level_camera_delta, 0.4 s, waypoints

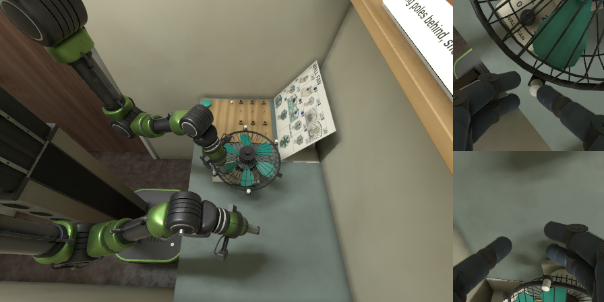R 49 641 108, 34 94 6, -93 32 20, 30, tips 0 -24 146, 12 23 147, -12 23 147. L -44 677 332, -7 99 8, 75 10 -66, 14, tips 0 16 145, 12 -16 147, -12 -15 147. Base. Camera 877, 0 86 51, 100 0 0

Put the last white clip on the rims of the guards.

R500500501500500500500i500500500m500500500 L466493619501559489499t500500500i500501500m500500500 B500500500
